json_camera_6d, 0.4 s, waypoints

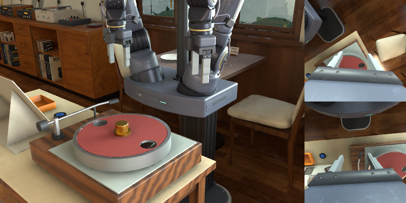R -125 -151 1218, 3 93 38, 74 24 -63, 74. L 140 -79 948, 3 93 38, 20 37 -91, 77. Base. Camera 593, -3 -93 -37
{"right": {"position": [-0.125, -0.151, 1.218], "rotation": [0.677, -0.297, 0.673, 0.735, 0.237, -0.635], "gripper": 0.074}, "left": {"position": [0.140, -0.079, 0.948], "rotation": [0.979, -0.103, 0.178, 0.203, 0.365, -0.908], "gripper": 0.077}, "base": [0.000, 0.000, 0.000]}

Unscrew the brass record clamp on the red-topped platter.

{"right": {"position": [-0.190, -0.111, 1.267], "rotation": [0.677, -0.295, 0.674, 0.736, 0.239, -0.634], "gripper": 0.074}, "left": {"position": [0.077, -0.025, 0.964], "rotation": [0.865, 0.170, -0.472, -0.501, 0.337, -0.797], "gripper": 0.066}, "base": [0.000, 0.000, 0.000]}
